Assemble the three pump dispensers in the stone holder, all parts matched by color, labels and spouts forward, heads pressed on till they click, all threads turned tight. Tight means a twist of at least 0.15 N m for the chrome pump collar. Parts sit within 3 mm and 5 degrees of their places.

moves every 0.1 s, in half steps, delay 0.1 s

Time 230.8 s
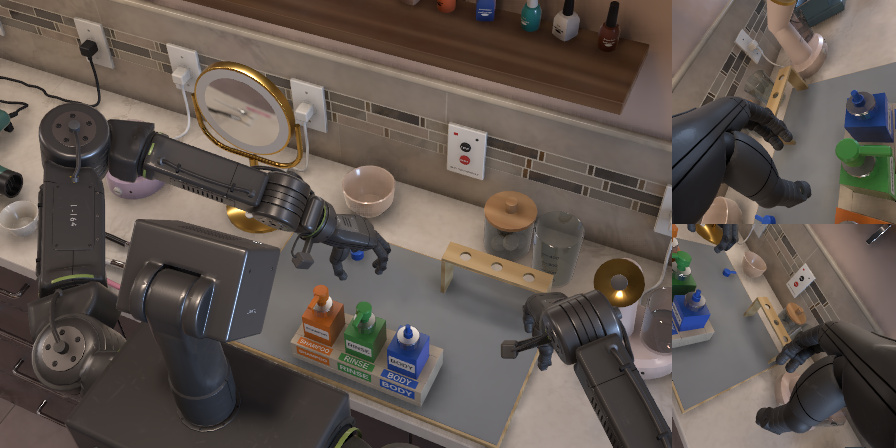C549 R547761425500600500495499600046t512510604i520568605m505569606r492534555l482533550e568734331 L488781476504600499404503472042t513488604i520433605m506434606r492467556l482467550e393716482

L495504543498452501500
L495504543501454502500
L496506540501454502500e522498502
L496506540501454502500
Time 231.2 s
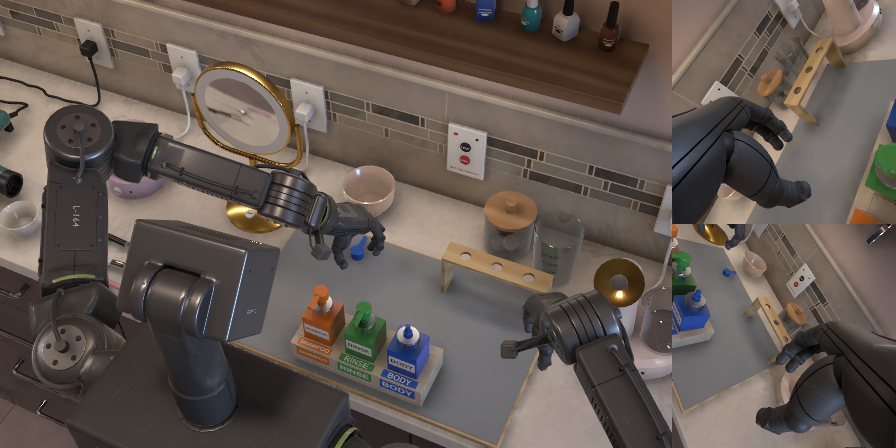C549 R547761425500600501495499600046t512510604i520568605m505569606r492534555l482533550e568734331 L488781484503600499416502445042t513488604i520433605m506434606r492467556l482467550e394717482

L496508540500452500500
L495510543500452500500
L495510543500452500500
L495512541499454503500
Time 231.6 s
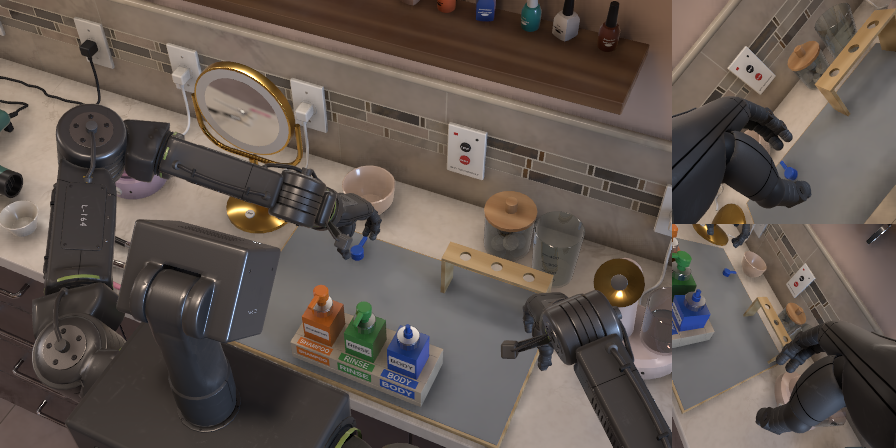C549 R547761425500600501495499600046t512510604i520568605m505569606r492534555l482533550e568734331 L488783492503600500436501423042t513488604i520433605m506434606r492467556l482467550e398718483

L496512538501454502500e533502502
L496514538501454502500e535502501
L496516538501452502500e541506501
L496518538500452500500e540502499
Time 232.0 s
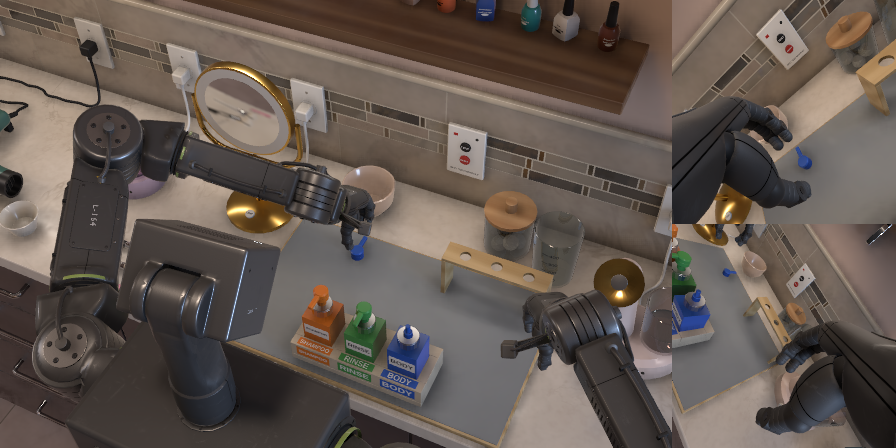C549 R547761425500600501495499600046t512510604i520568605m505569606r492534555l482533550e568734331 L487785499502600500460500408042t513488604i520433605m506434606r492467556l482467550e404719483

L496520538500452500500e545492495
L496522538501454502500e553488492
L495522536501454502500e556490491
L496522534501454502500e553500492
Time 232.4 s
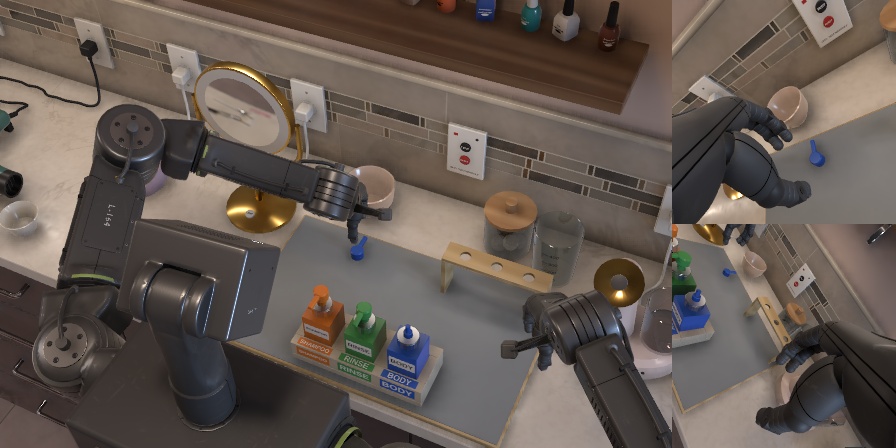C549 R547761425500600500495500600046t512510604i520568605m505569606r492534555l482533550e568734331 L487789506501600499488500401042t513488604i520433605m506434606r492467556l482467550e412718483

L495524532500454500500e554500489
L495528530500454500500e558508490
L495530530501452502500e558514488
L496532527501452502500e563516486
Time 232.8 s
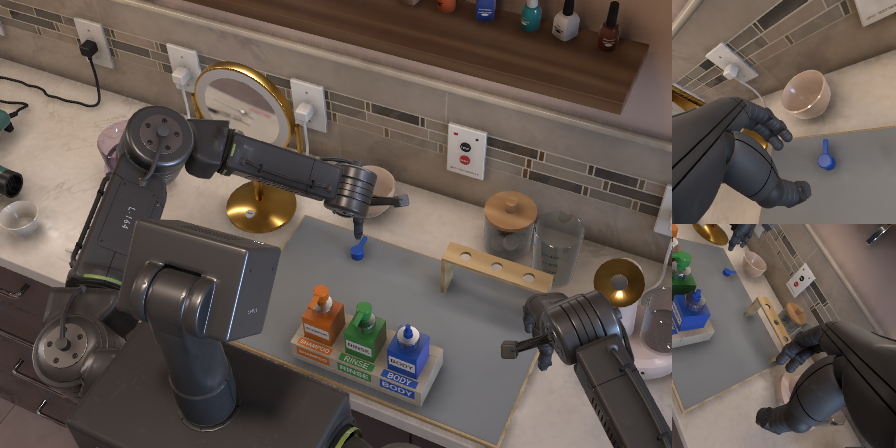C549 R547761425500600500495499600046t512510604i520568605m505569606r492534555l482533550e568734331 L486794512501600499517499401042t513488604i520433605m506434606r492467556l482467550e421718481

L498536522500454500500e559526487
L497536520502454499500e553532488
L496538517503454501500
L497540514501454502500
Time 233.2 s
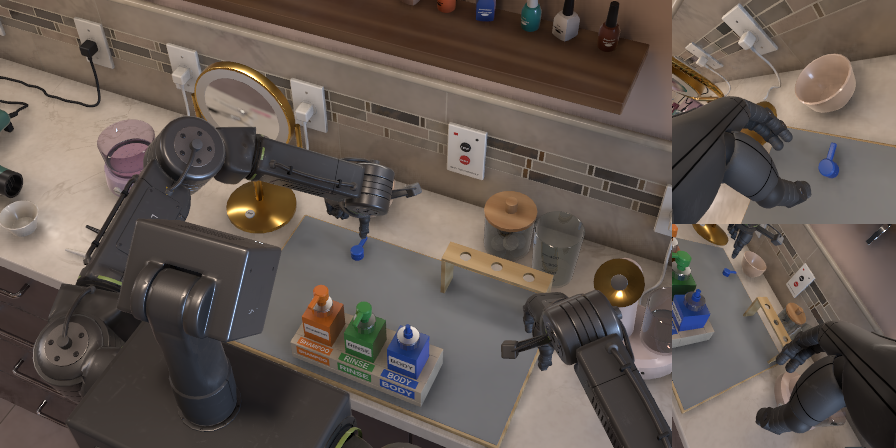C549 R548761425500600501495499600046t512510604i520568605m505569606r492534555l482533550e568734331 L486800517500600499545499411042t513488604i520433605m506434606r492467556l482467550e431721479

L495540510501454502500e547550484
L497540508500456500500e553540477
L497536503502460499500e552534475
L498528501502468499500e544528476
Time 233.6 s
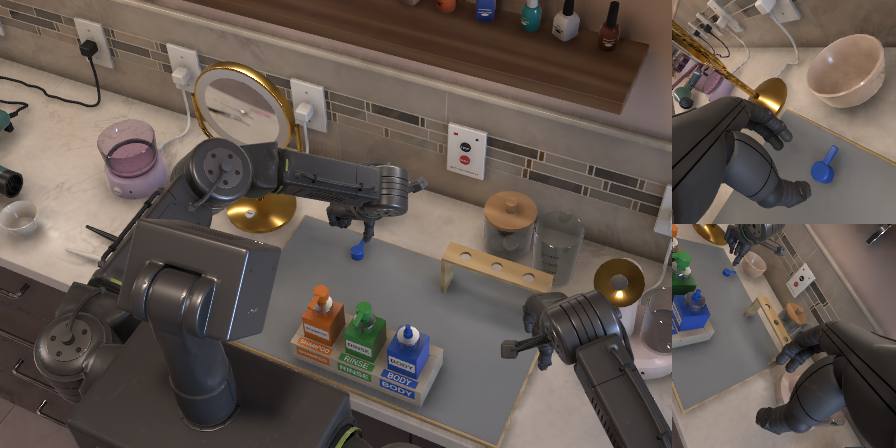C549 R547761425500600500495499600046t512510604i520568605m505569606r492534555l482533550e568734331 L486808519499600499568500427042t513488604i520433605m506434606r492467556l482467550e439729476

L497518499500478500500e538522481
L498508501500488500500
hold
hold
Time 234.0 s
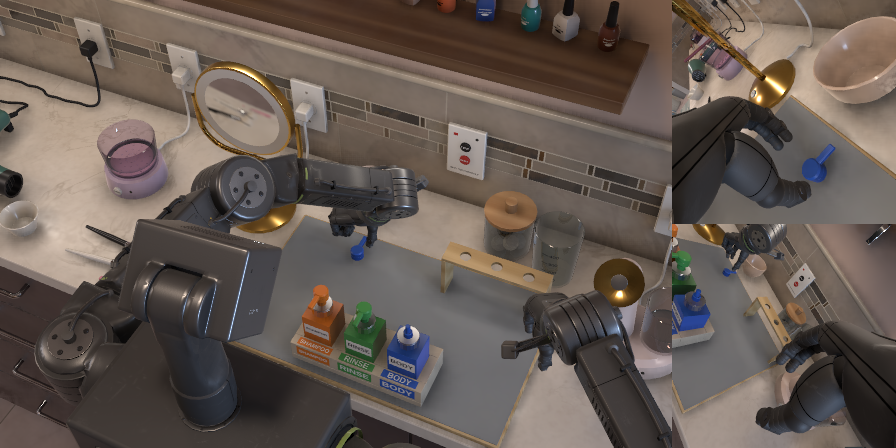C549 R548761425500600501495499600046t512510604i520568605m505569606r492534555l482533550e568734331 L486812520500600500579500439042t513488604i520433605m506434606r492467556l482467550e445733473

hold
hold
L495502498t500499500m500501500
L496520500t500495500i500502500m500502499
L496540500502500499500t501481496i499509499m499509497r500499498l501500499e500546500
